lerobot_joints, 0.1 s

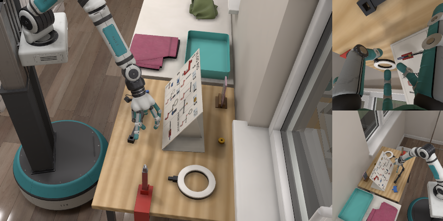R joints 43 39 108 -57 9 27, 492 -450 920, 25 -41 -88, 92 -19 35, 45, tips 0 -31 147, 111 -36 131, 18 25 146, -18 25 146, -113 -37 129. Torso joints 744. Base. Camera 316 -1422 2045, 17 67 -72, 98 -20 4
{"j1.pos": 43.3, "j2.pos": 39.1, "j3.pos": 108.0, "j4.pos": -56.5, "j5.pos": 8.9, "j6.pos": 26.7, "grip.pos": 28, "thumb_x.pos": 0.0, "thumb_y.pos": -30.9, "thumb_z.pos": 146.8, "index_x.pos": 110.7, "index_y.pos": -35.8, "index_z.pos": 131.2, "middle_x.pos": 17.6, "middle_y.pos": 24.6, "middle_z.pos": 146.1, "ring_x.pos": -18.0, "ring_y.pos": 24.5, "ring_z.pos": 146.3, "little_x.pos": -113.2, "little_y.pos": -36.9, "little_z.pos": 128.8, "t1.pos": 743.6, "forward.pos": 0.0, "left.pos": 0.0, "turn_left.pos": 0.0}

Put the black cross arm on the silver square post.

{"j1.pos": 43.1, "j2.pos": 38.3, "j3.pos": 109.1, "j4.pos": -31.6, "j5.pos": 9.8, "j6.pos": 4.1, "grip.pos": 29, "thumb_x.pos": 0.0, "thumb_y.pos": -30.9, "thumb_z.pos": 146.9, "index_x.pos": 113.0, "index_y.pos": -37.1, "index_z.pos": 128.8, "middle_x.pos": 17.3, "middle_y.pos": 24.3, "middle_z.pos": 146.2, "ring_x.pos": -17.5, "ring_y.pos": 24.5, "ring_z.pos": 145.9, "little_x.pos": -113.2, "little_y.pos": -36.7, "little_z.pos": 129.3, "t1.pos": 743.6, "forward.pos": 0.0, "left.pos": 0.0, "turn_left.pos": 0.0}
